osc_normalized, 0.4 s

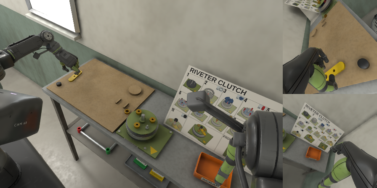R 357 -337 383, 0 0 -100, 100 0 0, 96, tips 15 -12 123, 21 106 124, 4 106 125, -13 107 122, -28 104 102. L 470 514 45, 16 6 -99, -32 95 0, 23, tips 17 -20 106, 17 -74 107, 6 -44 74, -10 -40 66, -22 -39 60. Base. Camera 79 -305 736, 56 44 -70, 67 -74 7

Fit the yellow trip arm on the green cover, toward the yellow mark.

[0.000, 0.000, 0.000, 0.000, 0.000, 0.000, -1.00, 0.000, 0.000, 0.000, 0.000, 0.000, 0.000, 0.000, 0.000, 0.000, 0.000, 0.000, 0.000, 0.000, 0.000, 0.000, 0.021, -0.001, -0.057, 0.000, 0.000, 0.000, 0.51, 0.000, 0.000, 0.000, 0.000, 0.000, 0.000, 0.000, 0.000, 0.000, 0.000, 0.000, 0.000, 0.000, 0.000, 0.000, 0.000, 0.000, 0.000]
